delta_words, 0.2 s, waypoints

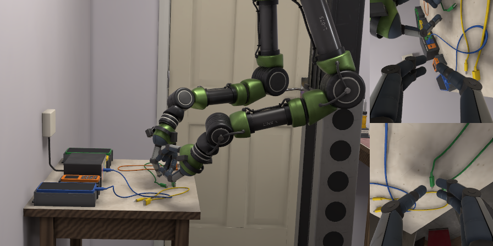R -55 472 1776, -2 100 -2, 62 3 78, 17, tips 0 -17 146, 12 16 147, -12 16 146. L -51 415 1639, -69 30 66, 2 92 -40, 17, tips 0 17 145, 12 -17 147, -12 -16 147. Base. Camera 1347, 1 17 98, 100 -3 0

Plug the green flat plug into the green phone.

R left 1 down 23 away 2 tipaway 3 cw 1 tipright 3 close 2t500501500i500500500m500500500 L right 0 open 1t500501501i500500500m500500500 B500500500
